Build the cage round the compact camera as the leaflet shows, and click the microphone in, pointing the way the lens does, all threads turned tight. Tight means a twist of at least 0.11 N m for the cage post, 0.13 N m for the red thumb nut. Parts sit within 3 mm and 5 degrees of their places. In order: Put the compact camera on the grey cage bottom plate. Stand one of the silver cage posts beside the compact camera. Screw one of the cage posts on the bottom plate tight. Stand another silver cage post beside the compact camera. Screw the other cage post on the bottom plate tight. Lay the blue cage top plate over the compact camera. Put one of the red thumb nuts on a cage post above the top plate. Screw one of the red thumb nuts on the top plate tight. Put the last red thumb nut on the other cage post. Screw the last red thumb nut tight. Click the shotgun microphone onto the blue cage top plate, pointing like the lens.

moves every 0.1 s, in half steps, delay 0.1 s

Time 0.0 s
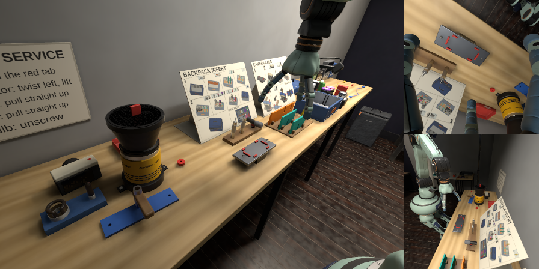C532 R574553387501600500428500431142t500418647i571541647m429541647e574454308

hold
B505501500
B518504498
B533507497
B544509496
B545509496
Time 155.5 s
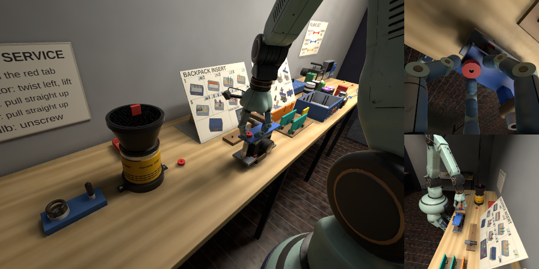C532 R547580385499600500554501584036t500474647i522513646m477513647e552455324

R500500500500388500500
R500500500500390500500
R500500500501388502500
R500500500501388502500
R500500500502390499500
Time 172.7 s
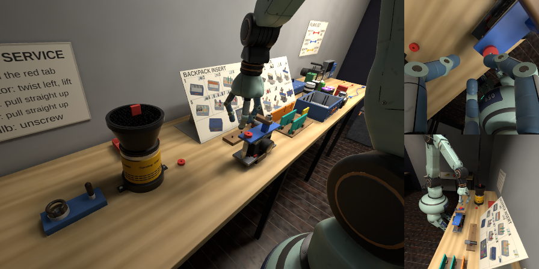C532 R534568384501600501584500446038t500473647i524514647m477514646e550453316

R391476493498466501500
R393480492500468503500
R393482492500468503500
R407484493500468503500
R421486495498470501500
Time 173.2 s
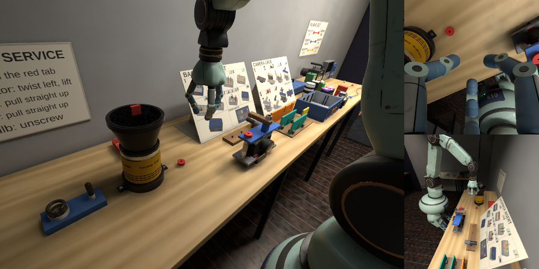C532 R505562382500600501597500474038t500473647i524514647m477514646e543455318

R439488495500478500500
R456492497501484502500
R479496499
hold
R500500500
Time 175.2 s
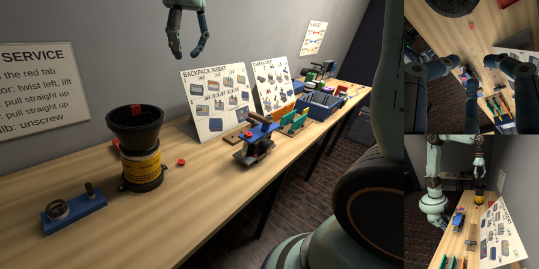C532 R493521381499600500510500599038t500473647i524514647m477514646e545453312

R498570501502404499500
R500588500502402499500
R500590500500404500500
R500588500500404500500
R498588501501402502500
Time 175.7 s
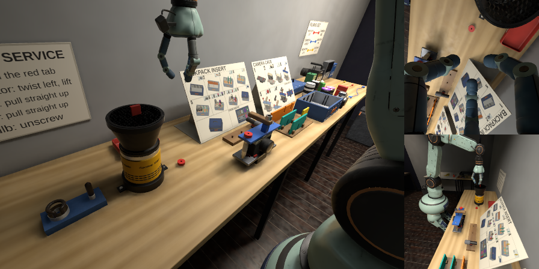C532 R493540382500600499428501570038t500473647i524514647m477514646e542455316

R500588500501402502500
R500590500501406502500
R500588500503416500500
R500586500503428500500
R500588500500444500500
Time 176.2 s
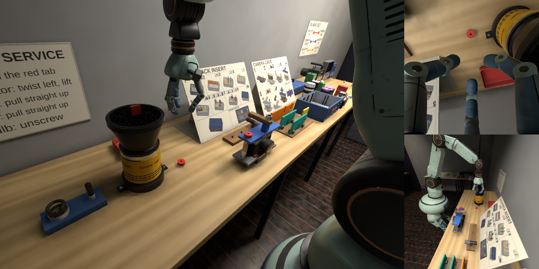C532 R493564382501600499400501492038t500473647i524514647m477514646e537459323

R500590500500462500500
R501588502501480502500
R500586500
R502582499
R500576500502500499500
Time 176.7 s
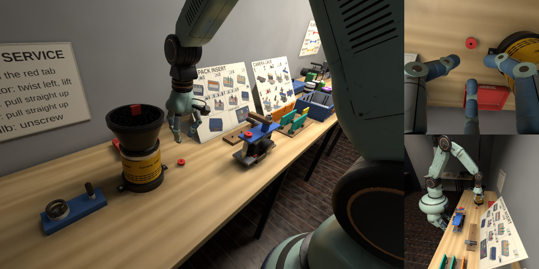C532 R493588382500600499405500468038t500473647i524514647m477514646e529467332

R500564500
R500552500
R502542499
R500530500
R500516500
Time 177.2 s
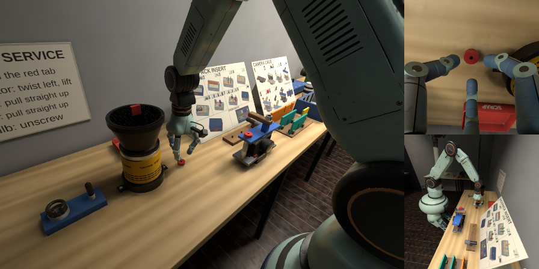C532 R493603381501600499405501468038t500473647i524514647m477514646e524473338

hold
hold
hold
R500508500
R501518502
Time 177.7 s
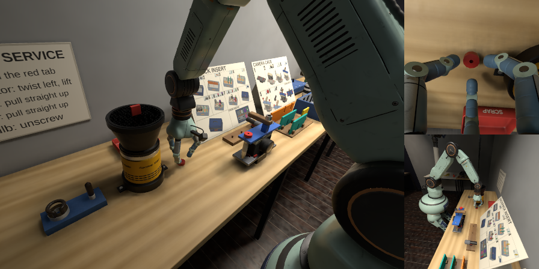C532 R493605382501600500405501468038t500473647i524514647m477514646e524474339

R501524502
R500524500
R500522500
R500518500
R500510500
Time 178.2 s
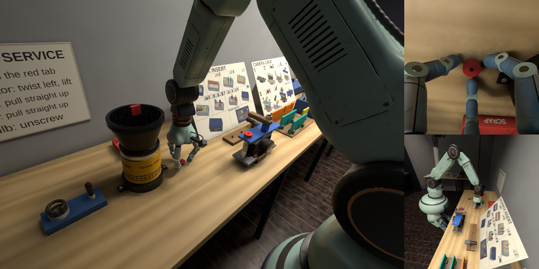C532 R493611382501600499405501468038t500473647i524514647m477514646e522477342

hold
hold
hold
Rt500506500i495497500m503497501
hold
Rt500506500i495497500m504497500
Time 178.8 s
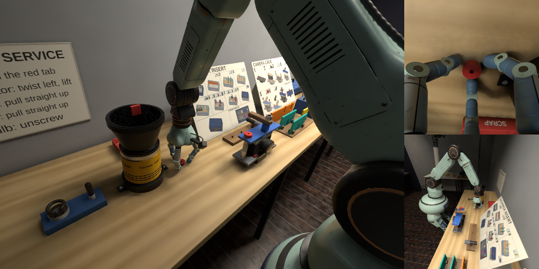C532 R493612382501600500405501468032t500477647i521512647m478512647e522477342

Rt500506500i495497500m505497500
Rt500506500i495497500m505497500
Rt500506500i495497500m505497500
Rt500507497i492495496m508496496
Rt500517490i479487486m521488486
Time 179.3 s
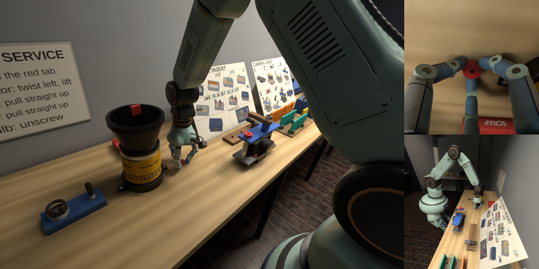C532 R493611382501600500405501468023t500482648i517510648m482510648e522477342

Rt500526483i468481475m532482475
Rt500528482i467480473m533481474
Rt500527483
Rt500526484
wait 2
R501480502500498500500
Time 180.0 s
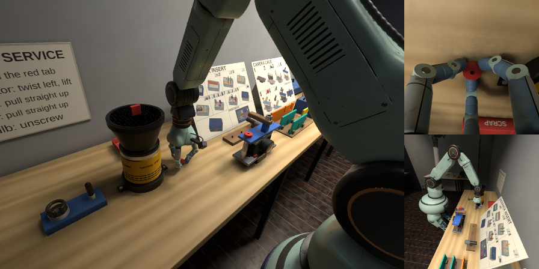C532 R493612382501600500405501468020t500483646i516510646m483510646e522477342

R504458502500496500500
R518440506500492500500
R534430511500488500500
R551424515500486500500
R566420521500482500500
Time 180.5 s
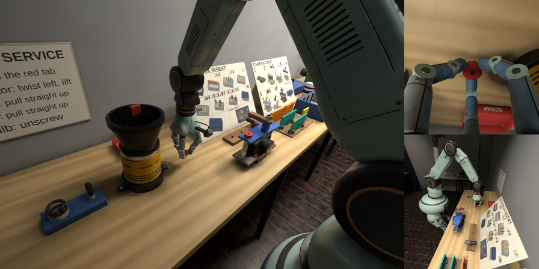C532 R498598383501600500408501461020t500483646i516510646m483510646e531467335

R574424525500480500500
R578430526499480498500
R581436527499480498500
R584438530499480498500
R588442532500480497500
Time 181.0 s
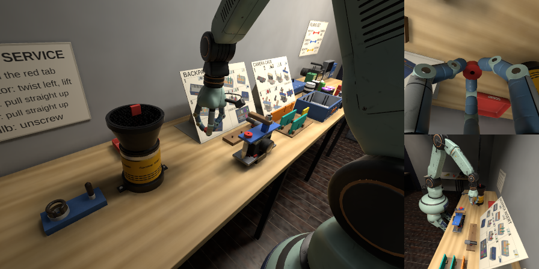C532 R519578390500600500417500445020t500483646i516510646m483509646e544459327

R592446533502480499500
R593448535500480500500
R593452535499480498500
R594458537500480497500
R596462538500478497500
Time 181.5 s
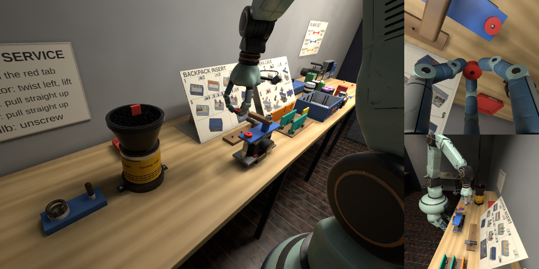C532 R544564399500600499428499430020t500483646i515510646m483509646e553456325

R598470541502478499500
R601484541502480499500
R597508540500482497500
R587532537500482497500
R564552528502482499500
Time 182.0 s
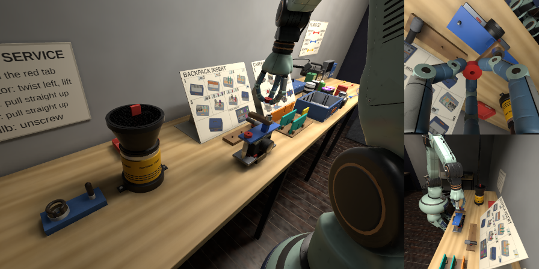C532 R571560409500600499443500418020t500483646i515510646m483509646e560459333

R540562517502486499500
R518554509502492499500
R505542503502494499500
R500524500
hold
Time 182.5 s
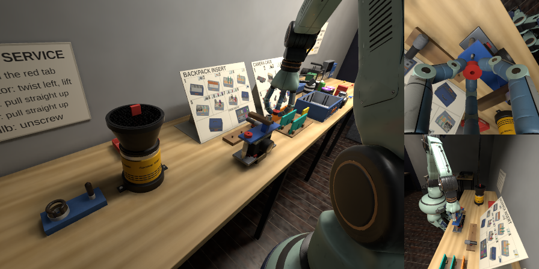C532 R578574412500600500452500413020t500483646i515510646m483509646e563464341

R500500500m533483475
hold
hold
R500508500
R502518499
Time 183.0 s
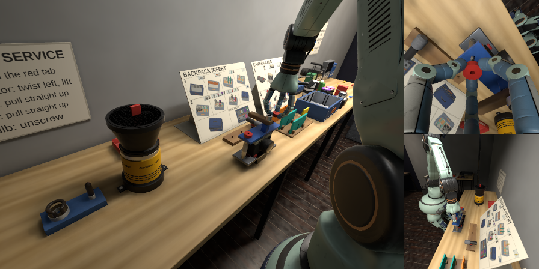C532 R578574412501600500452501413020t500484646i516510646m483510646e563464341

R502524499
R500526500
R500522500
R500516500
R500510500
